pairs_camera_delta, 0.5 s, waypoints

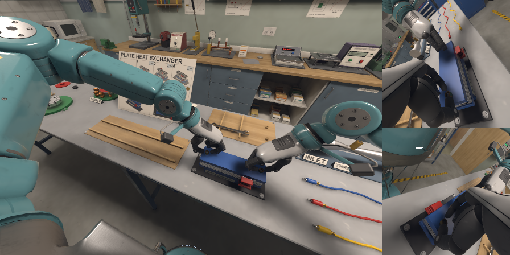R 206 129 385, 0 72 70, -100 -4 4, 8, tips 18 31 107, 18 63 108, 7 43 74. L 53 85 431, -1 72 70, -100 -5 3, 8, tips 18 -30 106, 18 -63 108, 7 -44 74. Base. Head 22 44. Camera 439, 0 -72 -69

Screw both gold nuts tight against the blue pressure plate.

R: position x=-1 y=+2 z=-2 rotation rx=+0.1 ry=-32.7 rz=-31.9 grip=+1 thumb thumb_x=+0 thumb_y=+0 thumb_z=-1 index index_x=+0 index_y=+0 index_z=+0 middle middle_x=+0 middle_y=+0 middle_z=+0 | L: position x=-1 y=+1 z=+0 rotation rx=+0.2 ry=-33.0 rz=-32.2 thumb thumb_x=+0 thumb_y=+1 thumb_z=+0 index index_x=+0 index_y=+0 index_z=-1 middle middle_x=+0 middle_y=+0 middle_z=+0 | base forward=+0 left=+0 turn_left=+0.0
